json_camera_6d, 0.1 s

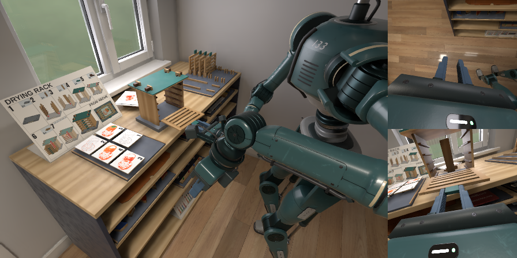R 14 -22 1033, -75 -38 54, 66 -46 60, 31. L 12 144 518, -39 69 61, 61 -30 73, 24. Base. Camera 654, -2 -80 -60
{"right": {"position": [0.014, -0.022, 1.033], "rotation": [-0.023, -0.804, -0.594, 0.659, -0.459, 0.596], "gripper": 0.031}, "left": {"position": [0.012, 0.144, 0.518], "rotation": [-0.688, -0.661, 0.299, 0.610, -0.304, 0.732], "gripper": 0.024}, "base": [0.000, 0.000, 0.000]}

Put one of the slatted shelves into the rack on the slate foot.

{"right": {"position": [0.012, -0.023, 1.033], "rotation": [-0.020, -0.803, -0.596, 0.658, -0.460, 0.596], "gripper": 0.000}, "left": {"position": [0.012, 0.144, 0.518], "rotation": [-0.688, -0.661, 0.299, 0.609, -0.304, 0.732], "gripper": 0.024}, "base": [0.000, 0.000, 0.000]}
